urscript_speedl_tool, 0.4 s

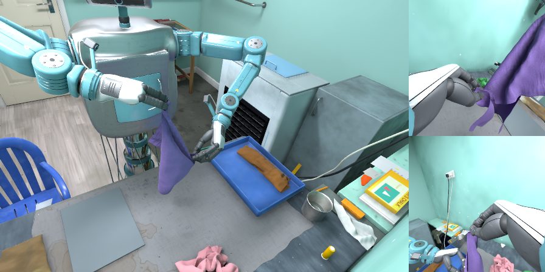R -74 296 479, 67 55 50, 71 -26 -66, 0, tips 13 45 124, 20 51 125, 4 54 126. L 20 538 546, -74 57 -36, -43 0 90, 0, tips 17 -44 122, 22 -57 126, 4 -52 124. Base. Camera 814, 6 64 77, 100 -9 0

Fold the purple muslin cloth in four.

speedl(in_tool([0.000, 0.000, 0.000, 0.01, 0.01, 0.02]), a=5) # right
rq_move(255) # right
set_thumb([0.000, 0.000, 0.000]) # right
set_index([0.000, 0.000, 0.000]) # right
set_middle([0.000, 0.000, 0.000]) # right
speedl(in_tool([0.000, 0.000, 0.000, 0.00, 0.00, 0.00]), a=5) # left
rq_move(161) # left
set_thumb([-0.006, 0.098, 0.022]) # left
set_index([0.003, -0.077, 0.015]) # left
set_middle([-0.001, -0.060, 0.009]) # left
set_base([0.000, 0.000, 0.000])
